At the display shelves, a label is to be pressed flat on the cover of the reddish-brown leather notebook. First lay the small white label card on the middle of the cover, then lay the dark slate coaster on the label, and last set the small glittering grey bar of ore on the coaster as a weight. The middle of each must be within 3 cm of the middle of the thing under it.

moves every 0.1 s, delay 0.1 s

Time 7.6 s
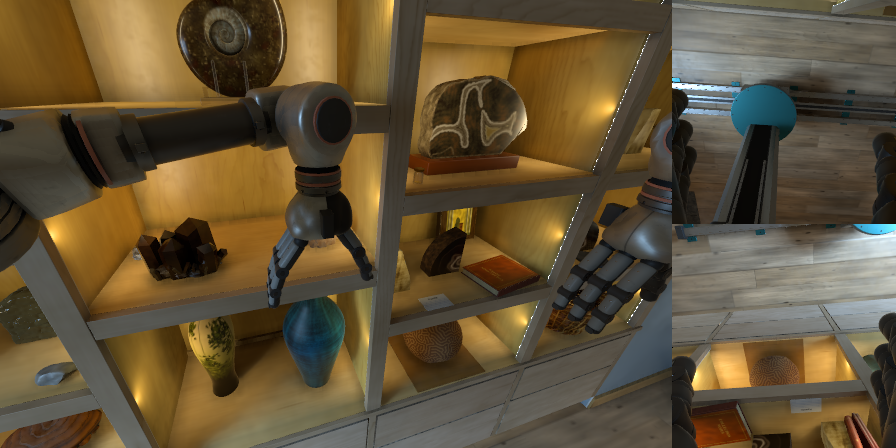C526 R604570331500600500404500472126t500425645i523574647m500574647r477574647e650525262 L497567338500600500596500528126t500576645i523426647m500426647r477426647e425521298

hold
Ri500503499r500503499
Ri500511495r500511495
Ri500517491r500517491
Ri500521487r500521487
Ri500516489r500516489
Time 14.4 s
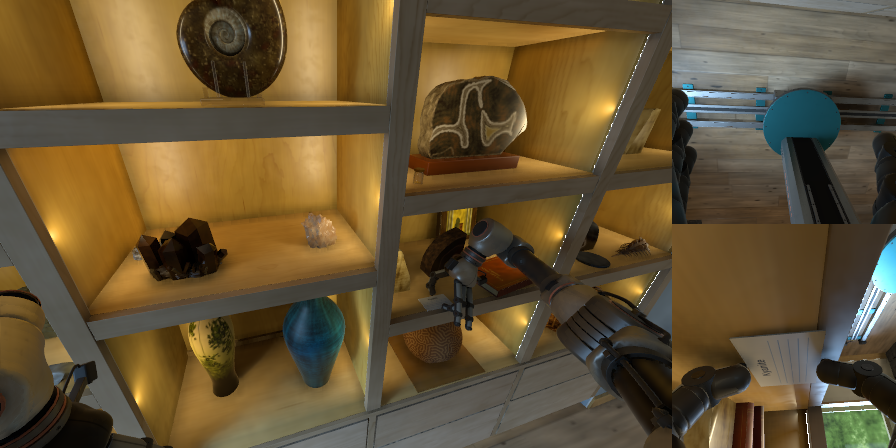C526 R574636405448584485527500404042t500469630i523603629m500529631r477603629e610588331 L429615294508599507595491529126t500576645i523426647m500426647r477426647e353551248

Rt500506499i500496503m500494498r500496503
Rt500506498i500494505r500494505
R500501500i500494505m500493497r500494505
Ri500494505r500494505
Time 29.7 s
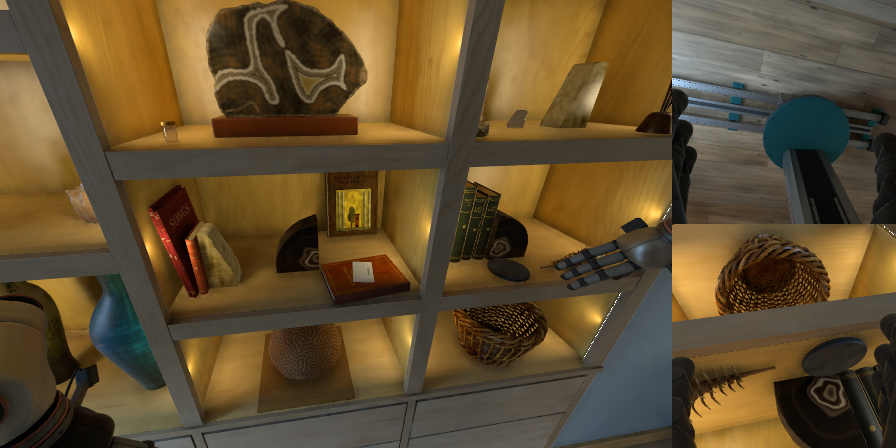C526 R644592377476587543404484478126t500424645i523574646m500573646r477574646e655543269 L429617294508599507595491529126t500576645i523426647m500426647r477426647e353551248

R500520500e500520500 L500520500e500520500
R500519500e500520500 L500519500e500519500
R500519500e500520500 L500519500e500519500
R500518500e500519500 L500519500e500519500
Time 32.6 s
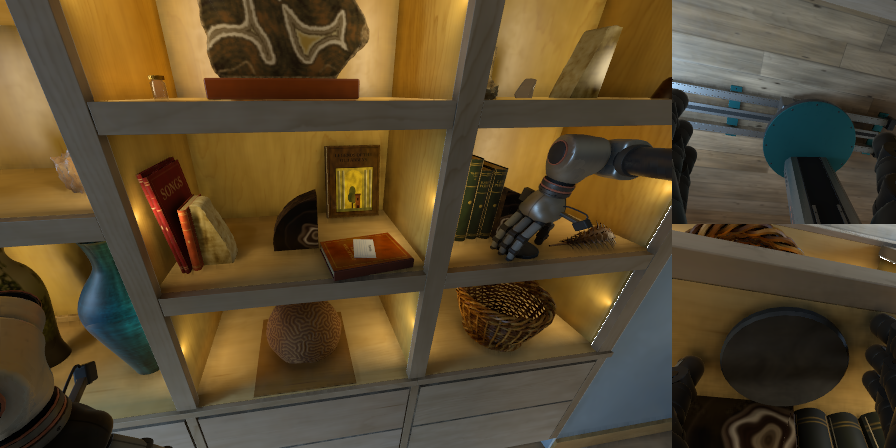C526 R618587402492599514409499459118t500431645i523567646m500567647r477567647e628526311 L429615294508599507595491529126t500576645i523426647m500426647r477426647e353552248

R499499504496497498500
R499500504496497498500
R500500504496497498500
R499499503496497498500
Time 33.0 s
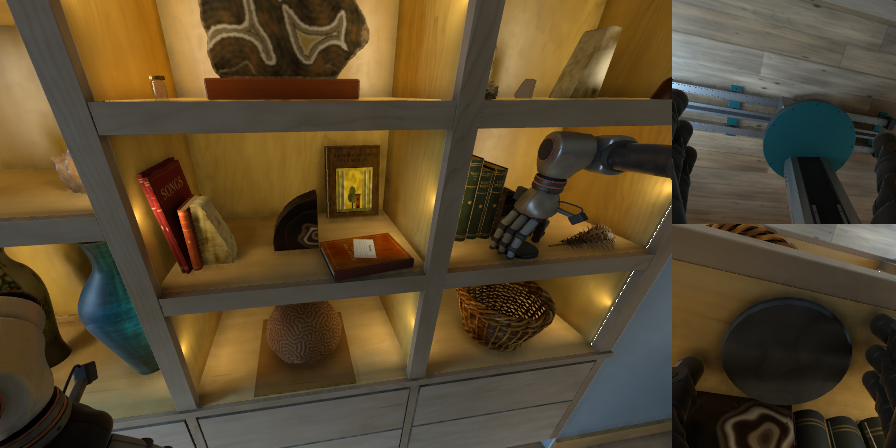C526 R618587404495600508411499455118t500431645i523567646m500567647r477567647e622526316 L429615294508599507595491529126t500576645i523426647m500426647r477426647e353552248

R499500503496497498500
R499500503496497498500
R499501502496498498500
hold
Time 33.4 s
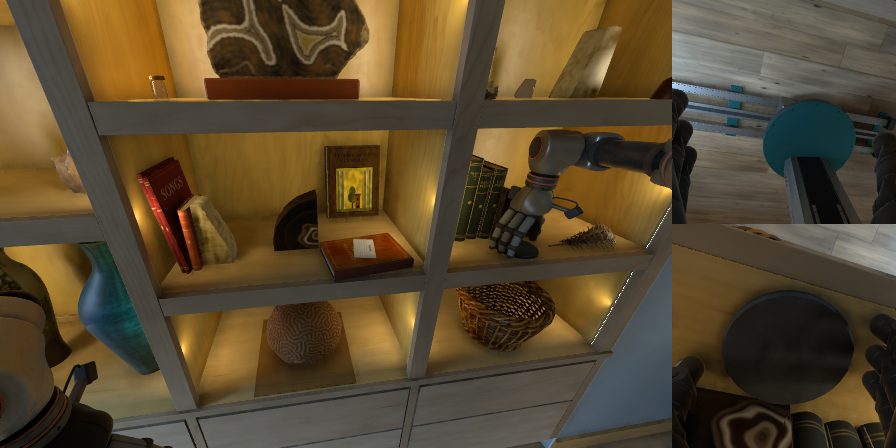C526 R618587405498600501413499451118t500431645i523567646m500567647r477567647e617527321 L429615294508599507595491529126t500576645i523426647m500426647r477426647e353552248

hold
R501499500
hold
hold
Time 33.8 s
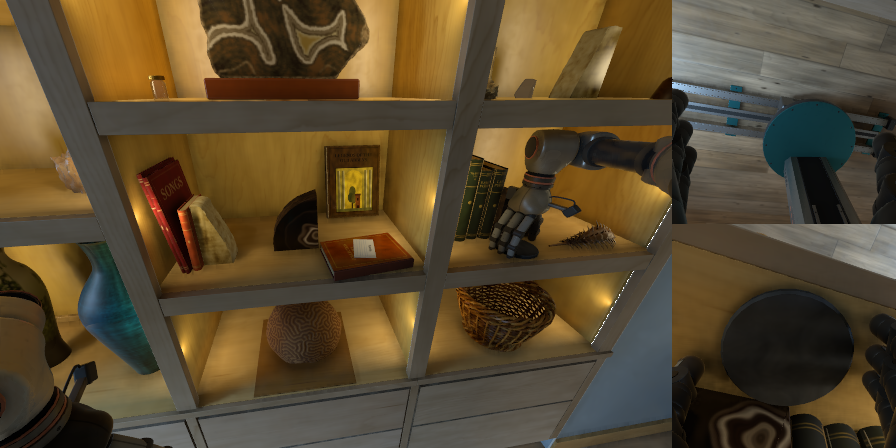C526 R618587406499600499413499450118t500431645i523567646m500567647r477567647e616527323 L429615294508599507595491529126t500576645i523426647m500426647r477426647e353552248

R498503500
R496505499
R497506499
R499506499
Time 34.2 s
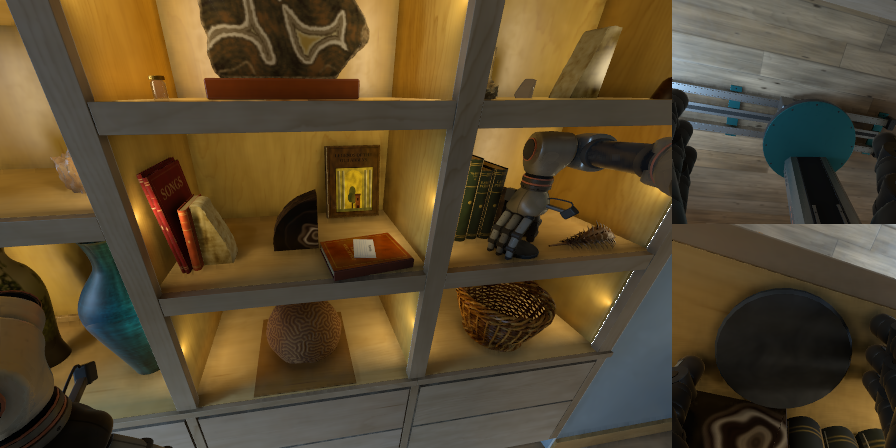C526 R617588405499600500413499450118t500431645i523567646m500567647r477567647e616527322 L429615294508599507595491529126t500576645i523426647m500426647r477426647e353552248

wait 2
R501504500t500504500i500498500m500498500r500498500
Rt500507500i500494500m500495500r500495500
hold
Ri500494500m500494500r500494500
Ri500493500m500494500r500494500
Rt500505501m500494500r500494500
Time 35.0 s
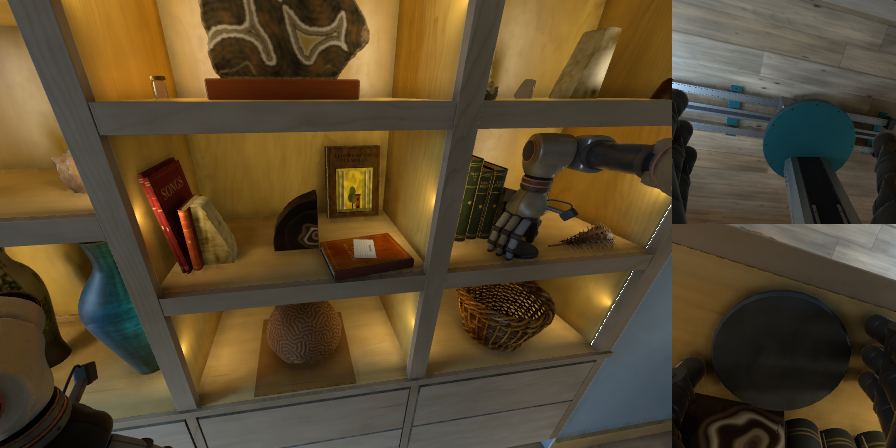C526 R617589405499600500413499450111t500433644i523561646m500562646r477562646e616527322 L429616294508599508595490529126t500576645i523426647m500426647r477426647e353552249

Rt500505501i500493500m500493500r500494500
Rt500506501i500493501m500493501r500494501
Rt500506501i500493501m500493501r500493501
Rt500507501i500493501m500493501
Rr500494500
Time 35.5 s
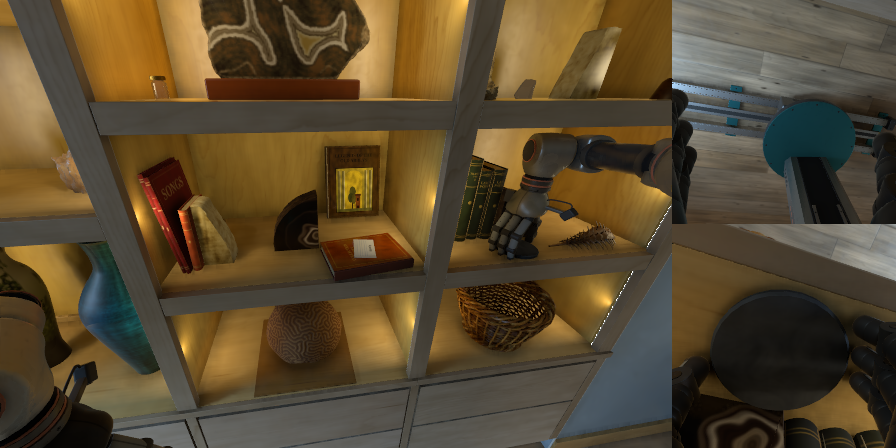C526 R617589405499600500413499450102t500436644i523555646m500556646r477556646e616527322 L429616294508599508595490529126t500576645i523426647m500426647r477426647e353552249

Rt500507500i500494500m500494500r500495500
Ri500494500r500495500
Rt500507500i500494500m500499500r500494500
Rt500502501i500493501
Rr500494501
Rr500494501
Rr500494500
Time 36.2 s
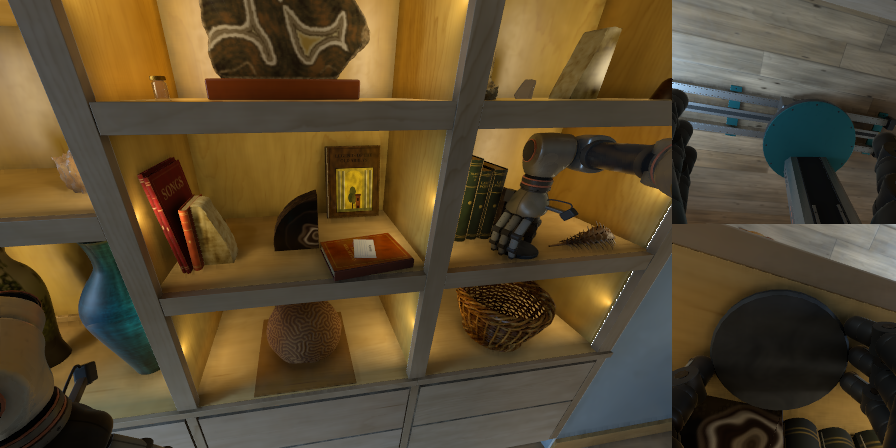C526 R616588405498600499413498450098t500439644i523550646m500554646r477549646e616528323 L429616294508599508595490529126t500576645i523426647m500426647r477426647e353552249

hold
Rr500499500
hold
Rt500506500i500499500r500499500
Rt500510501i500497501m500496501r500496501
Rt500514501i500494500m500494501r500494500
Rt500515501i500492500m500492500r500491500
Rm500492500
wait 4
R502504501
hold
R501503501
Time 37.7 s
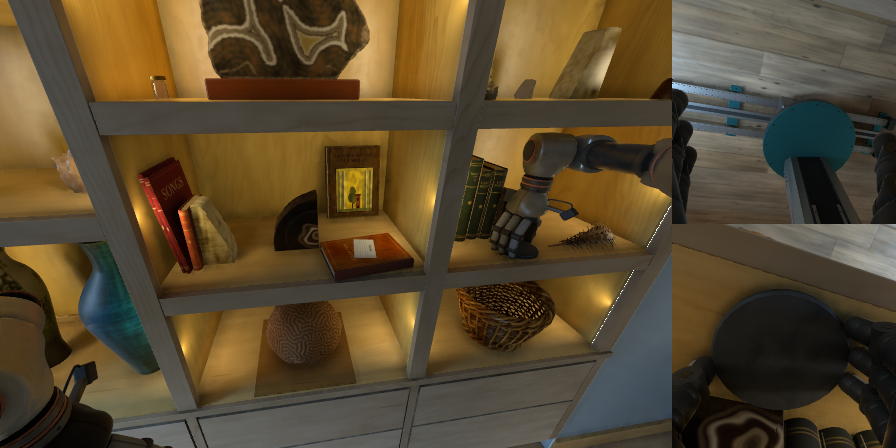C526 R616588405499600499413498450094t500442644i523549646m500554646r477548646e616528322 L429615294508599508595490529126t500576645i523426647m500426647r477426647e353552249

hold
hold
R501502500
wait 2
R501501501
hold
R501501500
R501500500
hold
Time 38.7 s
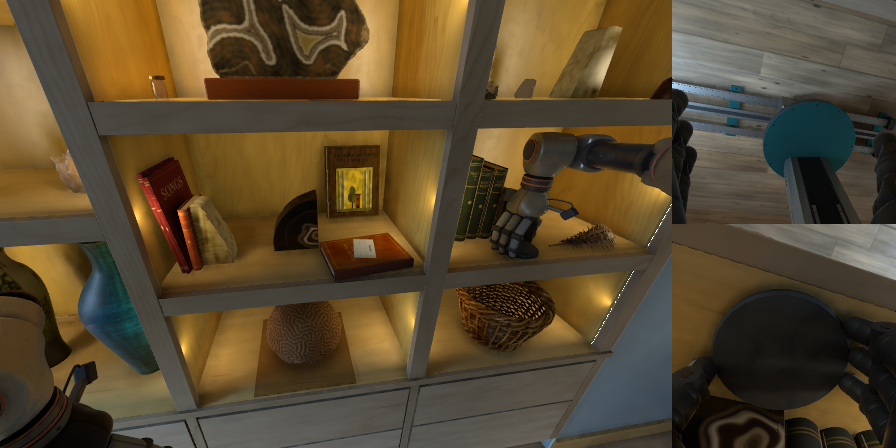C526 R617588405499600499413499450094t500442644i523549646m500554646r477548646e616527322 L429615294508599507595491529126t500576645i523426647m500426647r477426647e353552248

hold
R500499500
hold
hold
R500498500
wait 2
R500498500
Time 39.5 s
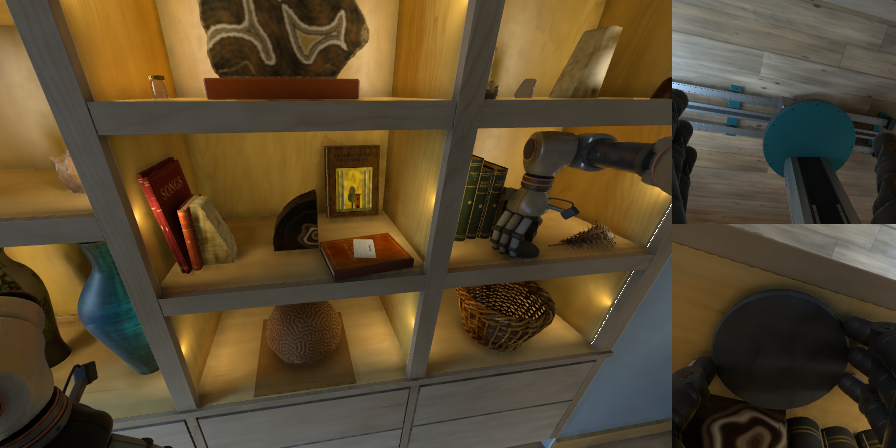C526 R617588405499600499413499450094t500441644i523549646m500553646r477548646e616527322 L429615294508599507595491529126t500576645i523426647m500426647r477426647e353552248

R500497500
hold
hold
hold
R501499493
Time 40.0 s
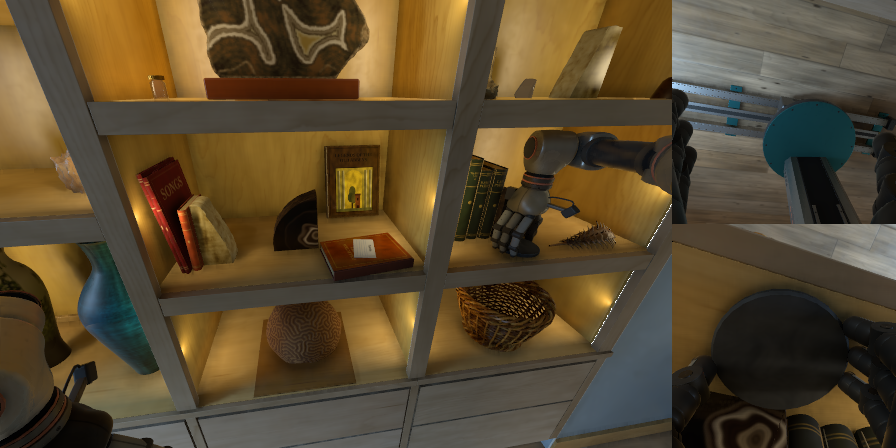C526 R617587405499600499413499450094t500441644i523549646m500553646r477548646e616527322 L429615294508599507595491529126t500576645i523426647m500426647r477426647e353552248

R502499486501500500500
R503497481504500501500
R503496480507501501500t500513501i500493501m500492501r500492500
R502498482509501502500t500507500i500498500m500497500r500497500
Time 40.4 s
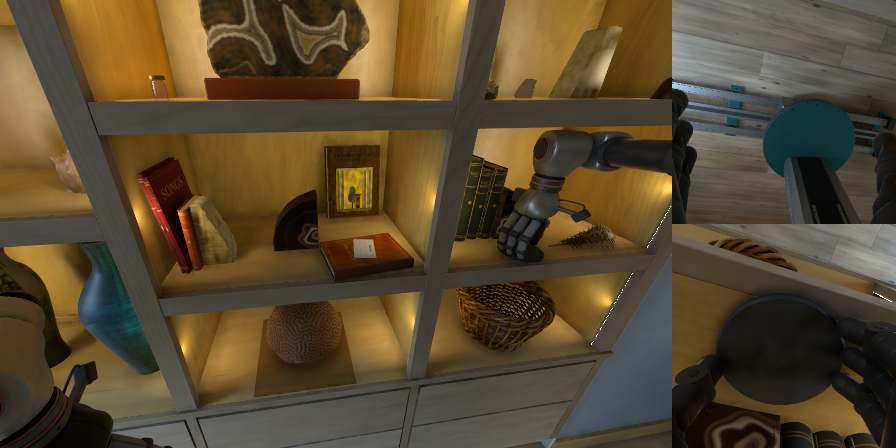C526 R618586399499600504413501450081t500450645i523544646m500548646r477542646e622524316 L429616294508599507595490529126t500576645i523426647m500426647r477426647e353552248

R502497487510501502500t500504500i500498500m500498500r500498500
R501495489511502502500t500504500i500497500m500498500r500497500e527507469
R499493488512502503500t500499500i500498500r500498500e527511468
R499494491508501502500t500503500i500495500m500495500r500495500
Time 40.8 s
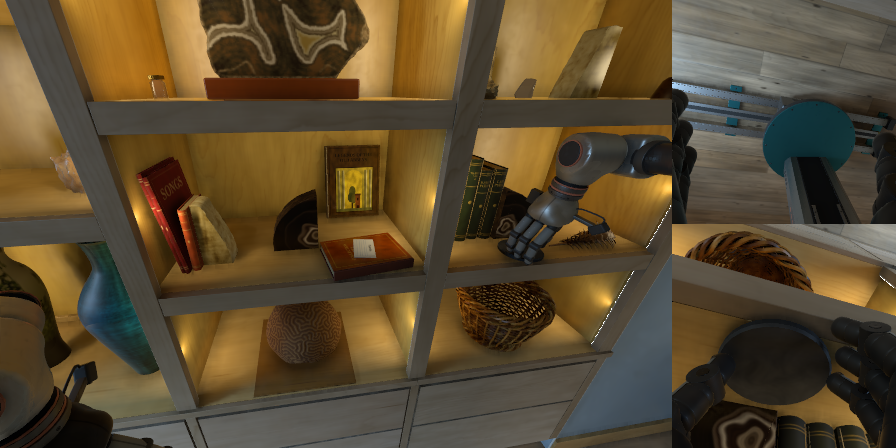C526 R618584394496598521412506453072t500455645i523541647m500545647r477539646e634524301 L429615294508599507595490529126t500576645i523426647m500426647r477426647e353552248

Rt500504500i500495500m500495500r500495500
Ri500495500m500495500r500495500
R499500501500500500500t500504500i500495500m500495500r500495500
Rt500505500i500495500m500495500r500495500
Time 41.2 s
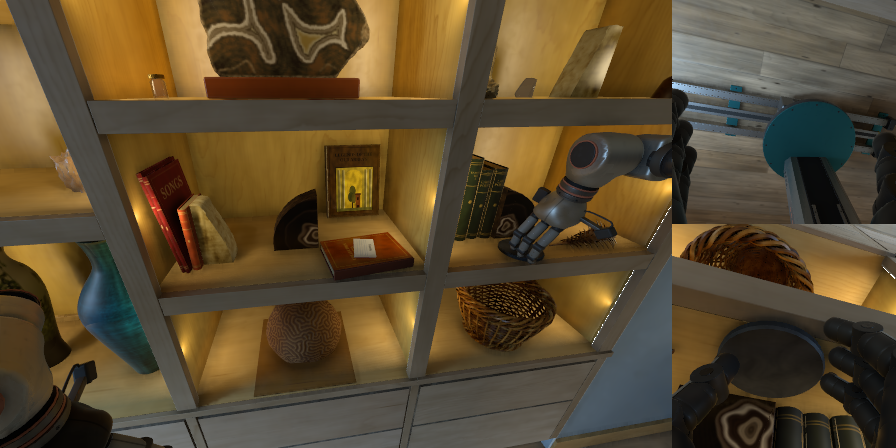C526 R618583392495597525412507454064t500458645i523536647m500540647r477534646e639525296 L429615294508599507595491529126t500576645i523426647m500426647r477426647e353551248

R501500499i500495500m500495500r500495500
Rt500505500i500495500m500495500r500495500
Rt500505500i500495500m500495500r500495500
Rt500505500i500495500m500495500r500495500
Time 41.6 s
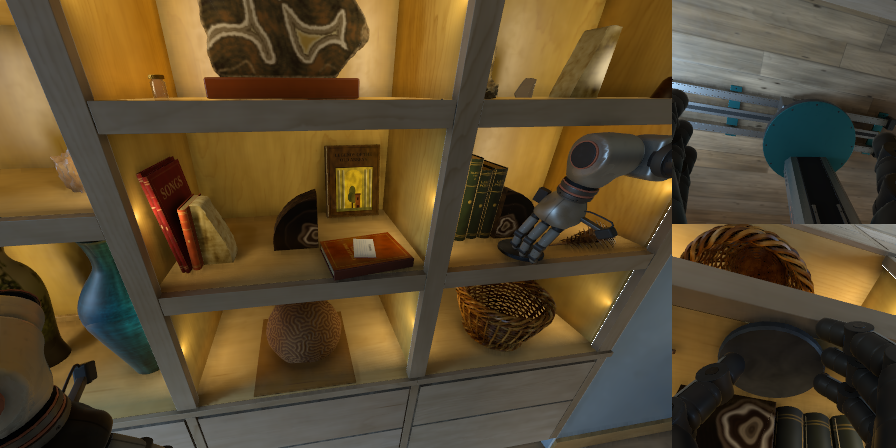C526 R618583392495596526412508454054t500463645i523530647m500534647r477528646e639525296 L429615294508599507595491529126t500576645i523426647m500426647r477426647e353551248

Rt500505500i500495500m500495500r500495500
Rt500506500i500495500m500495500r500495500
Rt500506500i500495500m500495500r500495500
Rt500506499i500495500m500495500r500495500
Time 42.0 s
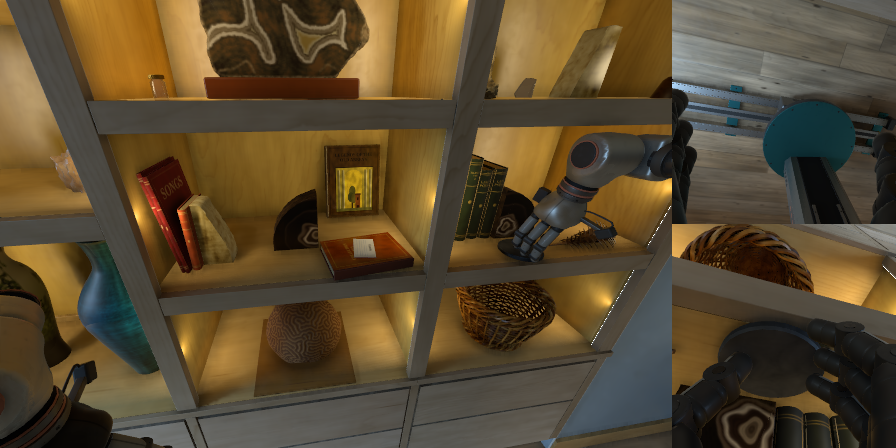C526 R618583392495596526412508454043t500468645i523524647m500528647r477522646e639525296 L429615294508599507595491529126t500576645i523426647m500426647r477426647e353551248

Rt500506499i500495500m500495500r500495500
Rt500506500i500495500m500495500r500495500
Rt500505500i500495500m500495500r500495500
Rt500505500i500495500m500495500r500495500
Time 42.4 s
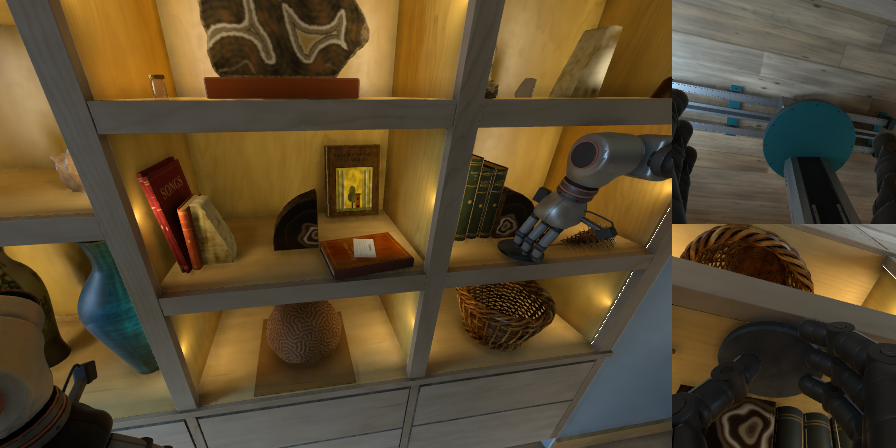C526 R618583392495596526412508454030t500475645i523518647m500523647r477516646e639525296 L429615294508599507595491529126t500576645i523426647m500426647r477426647e353551248

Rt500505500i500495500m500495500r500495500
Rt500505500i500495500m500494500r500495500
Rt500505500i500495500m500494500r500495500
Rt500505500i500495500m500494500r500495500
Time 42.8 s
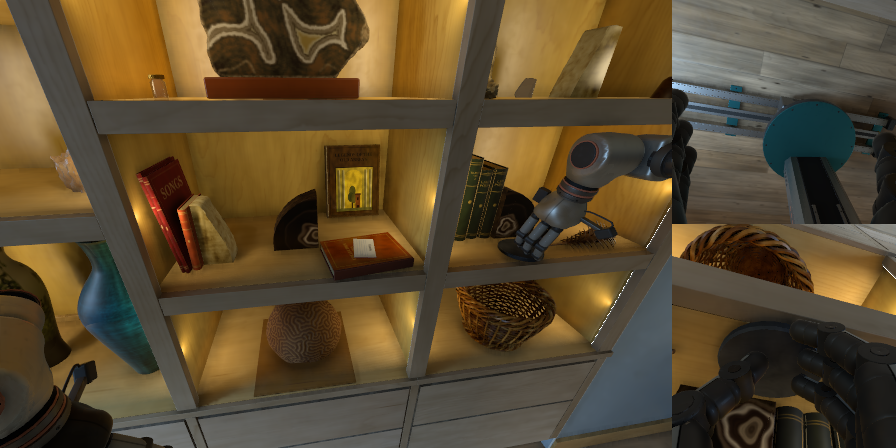C526 R618583392495596526412508454019t500480645i523513647m500516647r477511647e639525296 L429615294508599507595491529126t500576645i523426647m500426647r477426647e353551248

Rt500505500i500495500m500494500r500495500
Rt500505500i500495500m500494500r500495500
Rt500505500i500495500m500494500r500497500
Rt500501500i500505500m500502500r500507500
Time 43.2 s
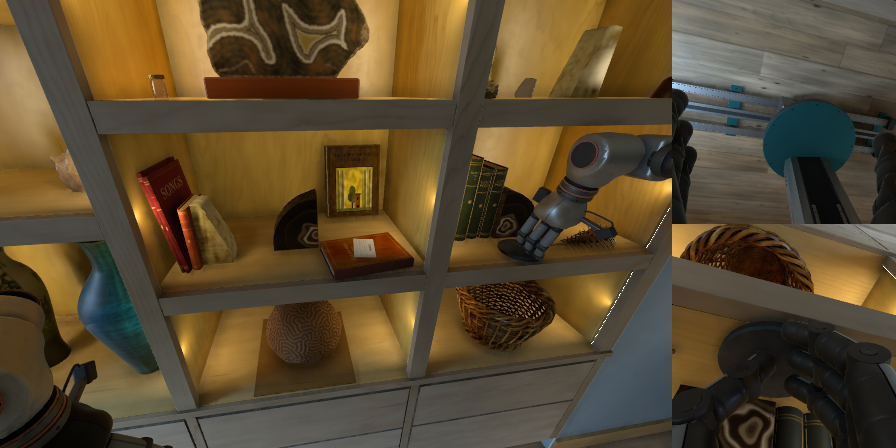C526 R618583392495596526412508454007t500485645i523507647m500509647r477505647e639525296 L429615294508599507595491529126t500576645i523426647m500426647r477426647e353551248

Rt500494500i500512500m500509500r500513500
Rt500488500i500517500m500515500r500518500
Rt500484500i500518500m500518500r500519500
Rt500481500i500519500m500519500r500519500
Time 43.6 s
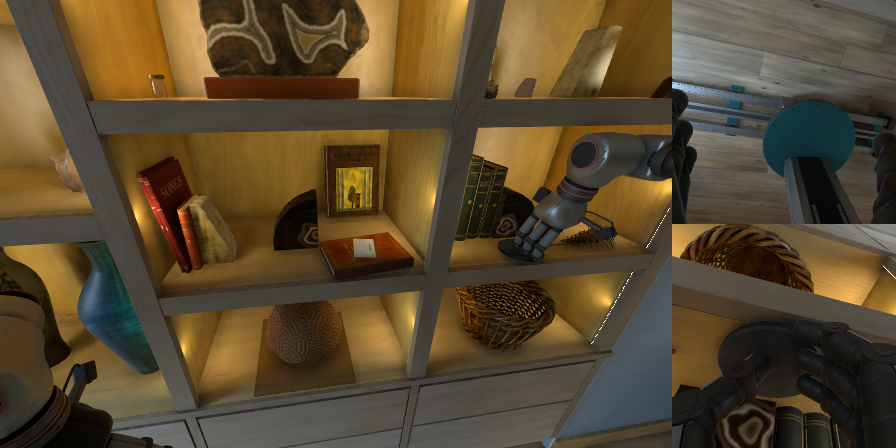C526 R618583392495596526412508454021t500480645i523519647m500519647r477519647e639525296 L429615294508599507595491529126t500576645i523426647m500426647r477426647e353551248

Rt500480500i500519500m500519500r500519500
Rt500480500i500519500m500519500r500519500
Rt500480500i500519500m500519500r500519500
Rt500480500i500519500m500519500r500519500
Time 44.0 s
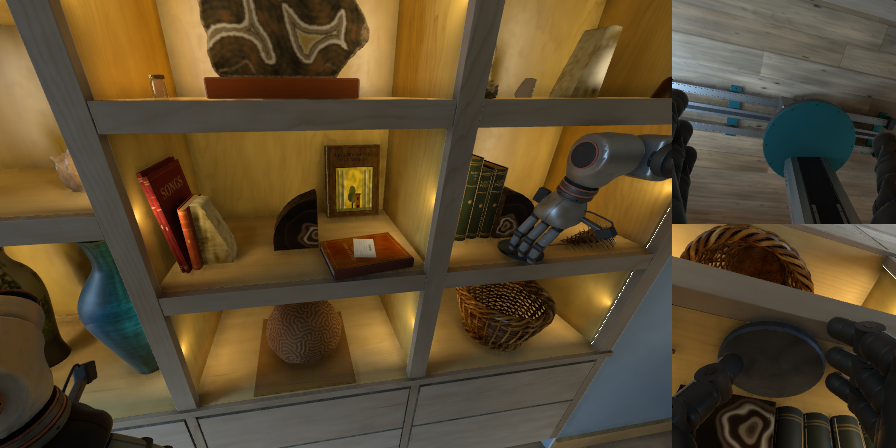C526 R618583392495596526412508454066t500458645i523541647m500541647r477541647e639525296 L429615294508599507595491529126t500576645i523426647m500426647r477426647e353551248

Rt500481499i500519499m500519499r500519499
Rt500484500i500517499m500517499r500517499
Rt500487499
Rt500490500
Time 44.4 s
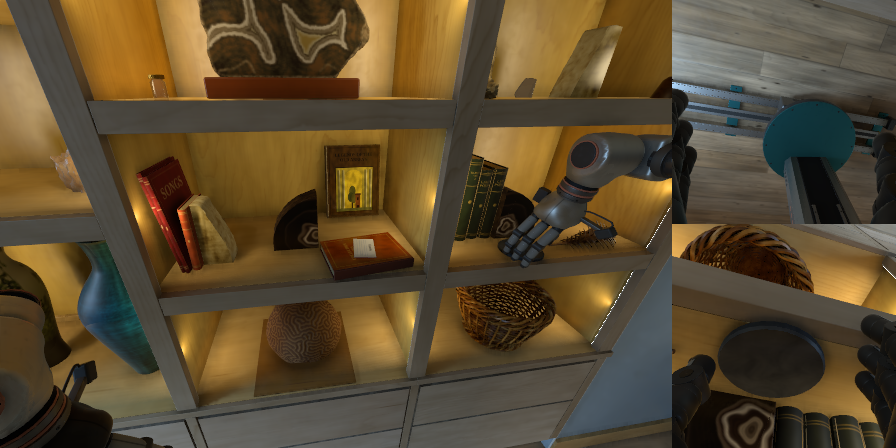C526 R618583392495596526412508454109t500437645i523564647m500564647r477564647e639525296 L429615294508599507595491529126t500576645i523426647m500426647r477426647e353551248

Rr500502500
Rt500498500
hold
hold
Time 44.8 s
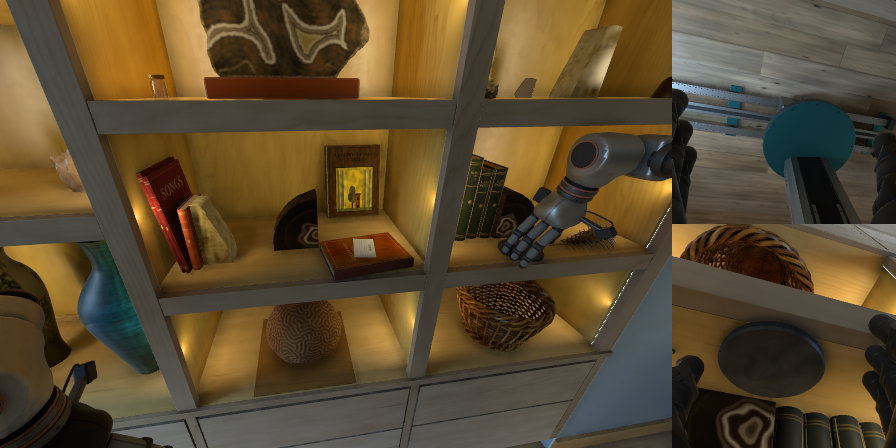C526 R618583392495596526412508454118t500431645i523567647m500567647r477567646e639525296 L429615294508599507595491529126t500576645i523426647m500426647r477426647e353551248

hold
R500501503498500500500
R500503505496500499500
R500504506495500499500
R500504506495500499500
R500503507495500499500
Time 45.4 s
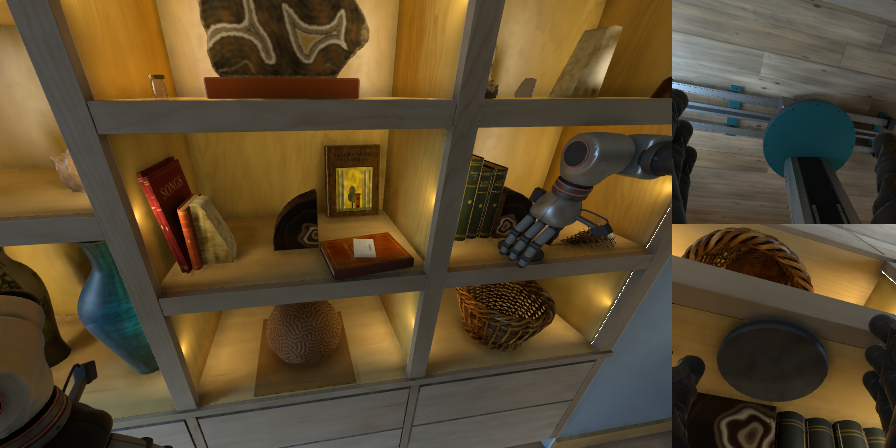C526 R618584394496598521412506454118t500431645i523567647m500567647r477567646e635524300 L429615294508599507595491529126t500576645i523426647m500426647r477426647e353551248

R500503506495500500500
R500503506496500500500
R500502506496500499500
R499501505496500499500
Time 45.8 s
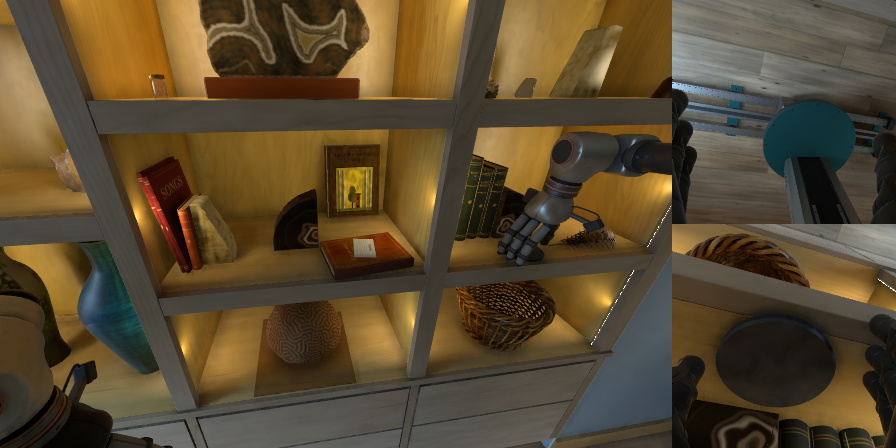C526 R618585396496599514412503453118t500431645i523567647m500567647r477567646e631523306 L429615294508599507595491529126t500576645i523426647m500426647r477426647e353551248

R499502505496500499500
R500502505496500499500
R500501505496500500500
R499501505496500500500
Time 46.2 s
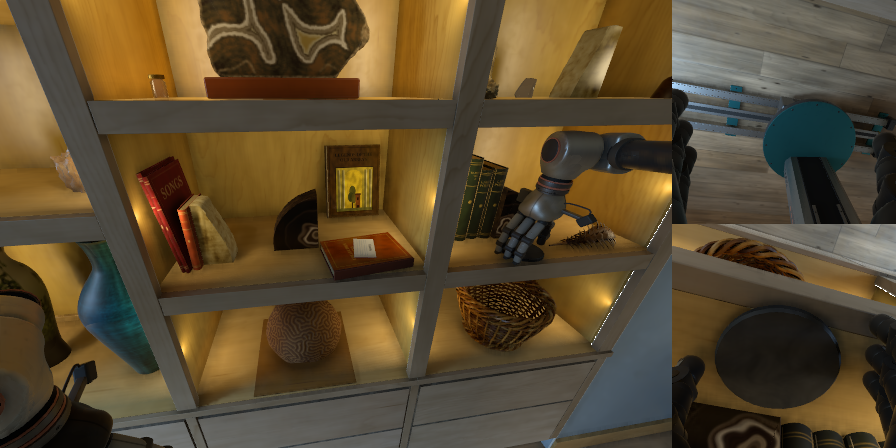C526 R618586399498600507412501453118t500431645i523567647m500567647r477567646e626523311 L429615294508599507595491529126t500576645i523426647m500426647r477426647e353551248

R499501506497500499500
R500501505497500499500
R500501505496500499500
R500501503
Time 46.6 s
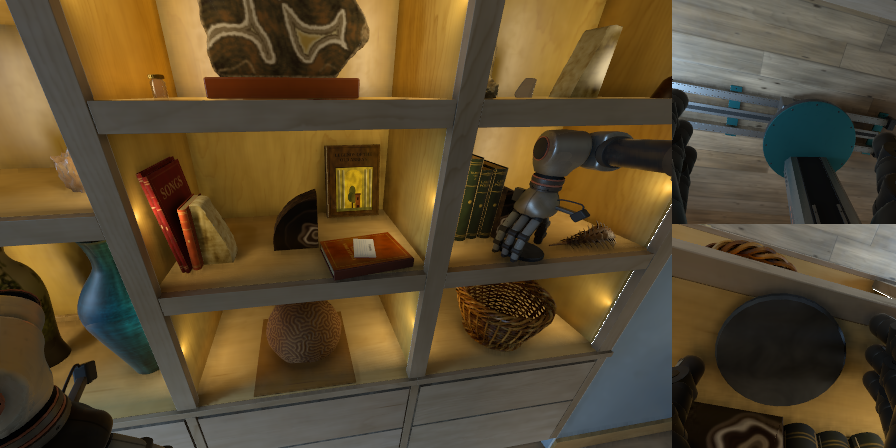C526 R618587401498600502412499453118t500431645i523567647m500567647r477567646e621524317 L429615294508599507595491529126t500576645i523426647m500426647r477426647e353551248

hold
hold
hold
R500502500
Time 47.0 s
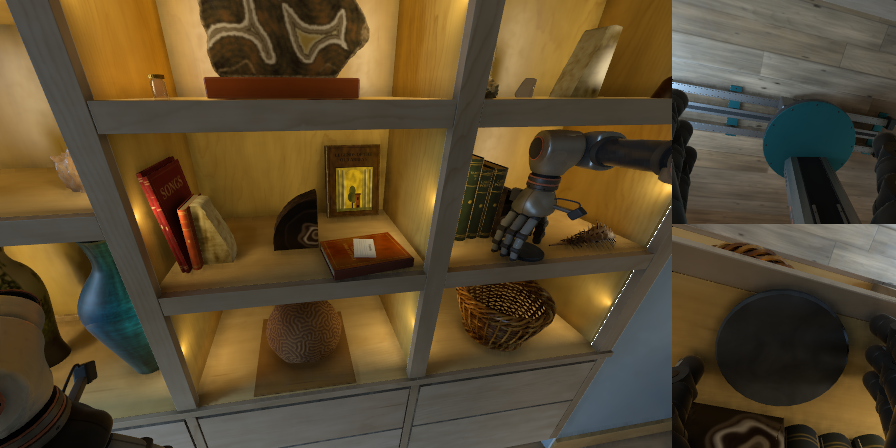C526 R618587401499600499412499453118t500431645i523567647m500567647r477567646e619525319 L429615294508599507595491529126t500576645i523426647m500426647r477426647e353551248

R500505500
R500505500
R500504500
R500504500
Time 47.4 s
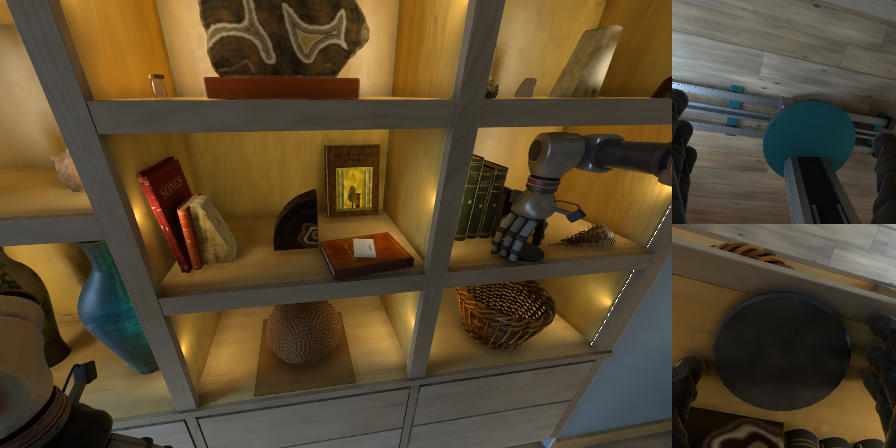C526 R618588401499600499412499453118t500431645i523567647m500567647r477567646e619525319 L429615294508599507595491529126t500576645i523426647m500426647r477426647e353551248

hold
Rt500501500
hold
Rt500504500i500497500m500497500r500497500
Rt500506500i500495500m500495500r500494500
Ri500494500
Ri500494500m500494500r500494500
Ri500494500m500494500r500494500
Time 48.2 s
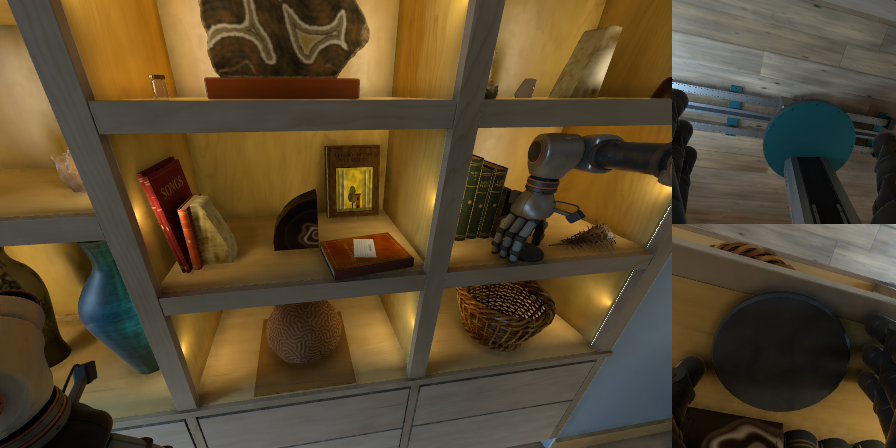C526 R617588402499600500412499453111t500433644i523561646m500562646r477561646e619525319 L429615294508599508595490529126t500576645i523426647m500426647r477426647e353551249

Rt500505501i500494500m500494500r500494500
Rt500506501i500494501m500494501r500493501
Ri500493501m500493501r500493501
Rt500506501r500493501
Rt500506500i500494500
Rt500506500i500495500m500495500r500495500
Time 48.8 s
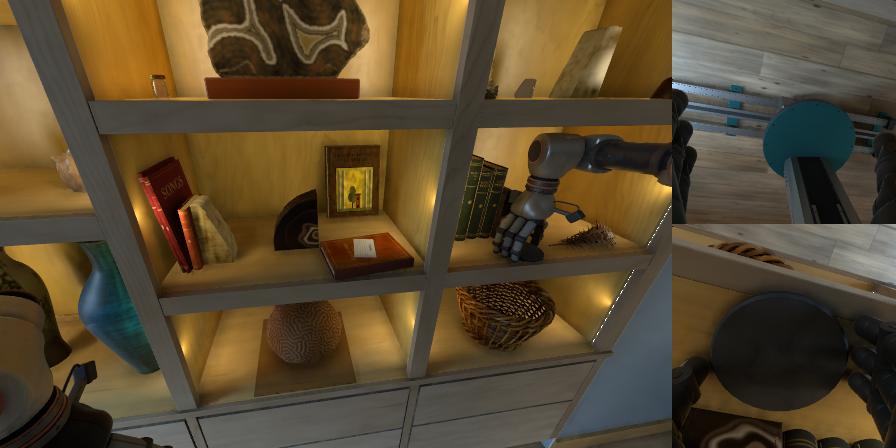C526 R617588401499600499412499453103t500436644i523556647m500556647r477555647e619525319 L429615294508599508595490529126t500576645i523426647m500426647r477426647e353551249

Rt500507500i500495500m500495500r500495500
Rt500507501i500494500m500495500r500495500
Rt500502501m500499500r500494500
Ri500494500r500494500
Ri500494500r500494500
Ri500494500r500494500
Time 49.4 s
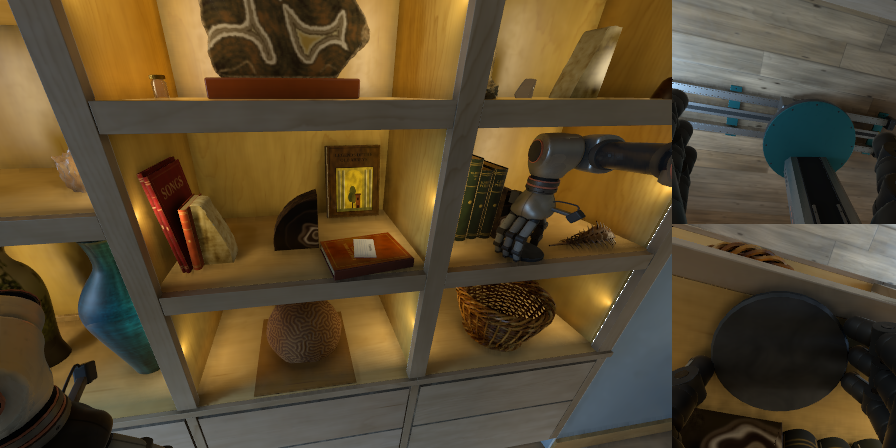C526 R617588401499600499412499453097t500439645i523549646m500554646r477550646e620525319 L429615294508599508595490529126t500576645i523426647m500426647r477426647e353551249

Ri500499500r500494500
Rt500509501i500498501m500497501r500498501
Rt500513501i500496501m500495501r500496501
Rt500517501i500493501m500493501r500494501
Rt500515501i500492500m500492500r500493500
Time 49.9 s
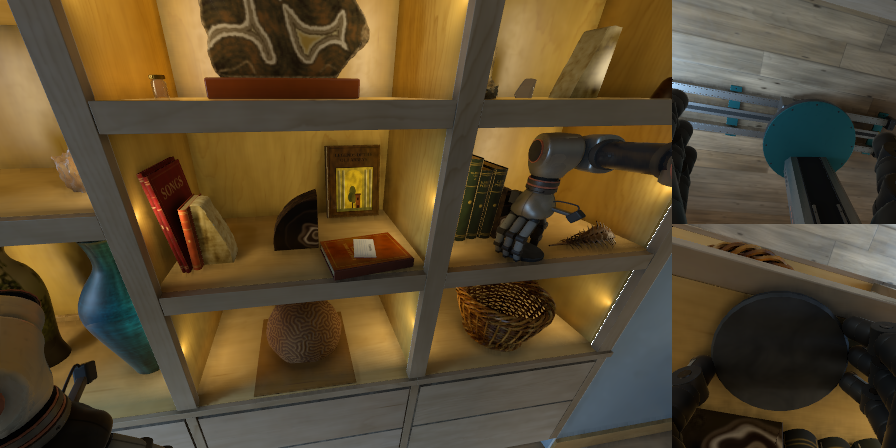C526 R617588402499600499412499453095t500441645i523549646m500554647r477549646e619525319 L429615294508599508595490529126t500576645i523426647m500426647r477426647e353551249

Ri500491500r500492500
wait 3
R502503501
hold
hold
R501502501
hold
hold
R501501500
hold
hold
R501500500
hold
hold
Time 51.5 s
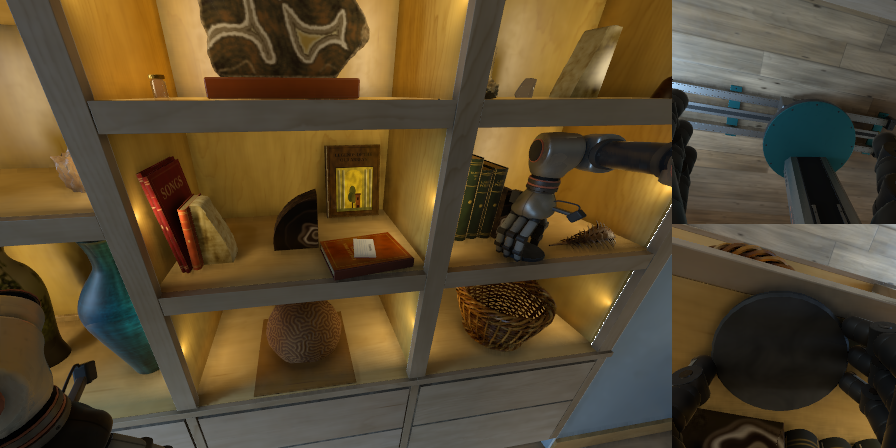C526 R618588401499600499412499453095t500441645i523548646m500553646r477548646e619525319 L429615294508599507595491529126t500576645i523426647m500426647r477426647e353551248

R500499500
hold
hold
R499498500
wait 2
R500498500
hold
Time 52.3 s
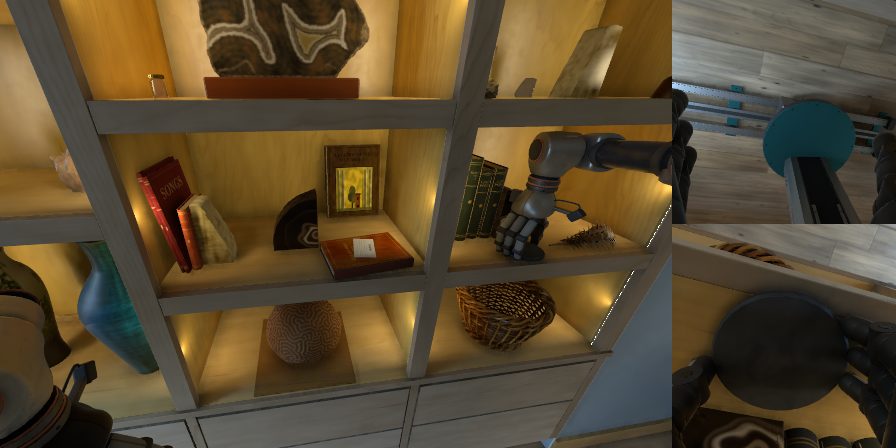C526 R618588401499600499412499453094t500441645i523548646m500553646r477548646e619525318 L429615294508599507595491529126t500576645i523426647m500426647r477426647e353551248

hold
R500498500
hold
R500498500
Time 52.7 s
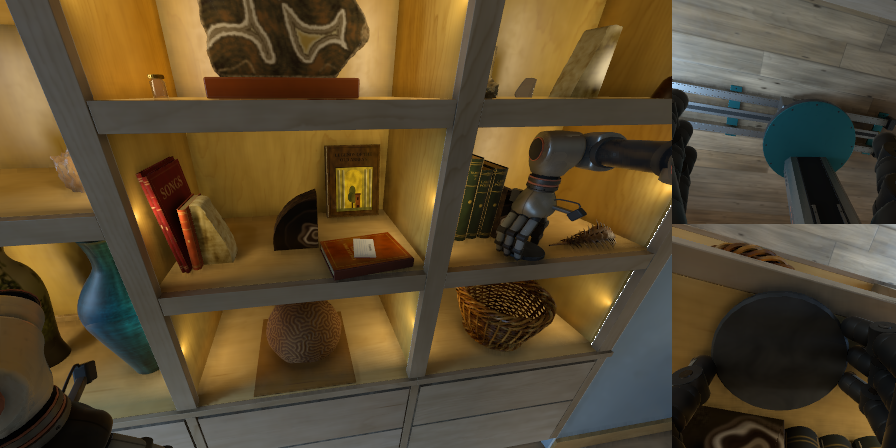C526 R618587401499600499412499453094t500441645i523548646m500553646r477548646e619525318 L429615294508599507595491529126t500576645i523426647m500426647r477426647e353551248

R500497500
R500496500
R500496500
R500497499
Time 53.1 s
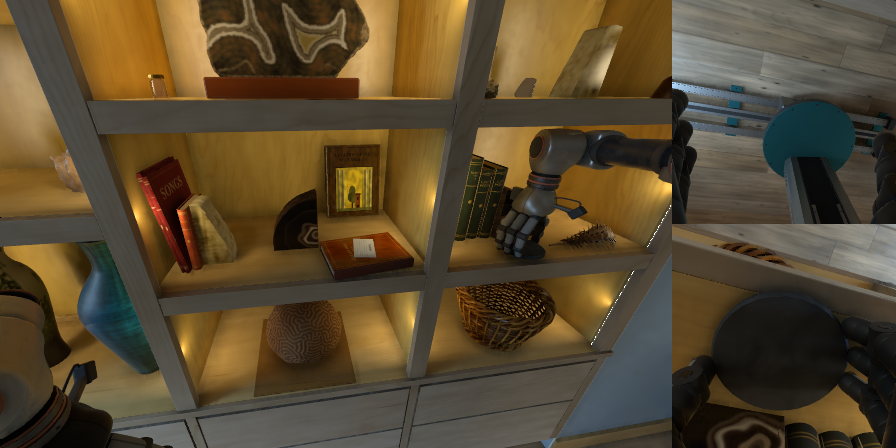C526 R618586401499600499412499453094t500441645i523548646m500553646r477548646e619525318 L429615294508599507595491529126t500576645i523426647m500426647r477426647e353551248

hold
R500499500
hold
hold
R501499496
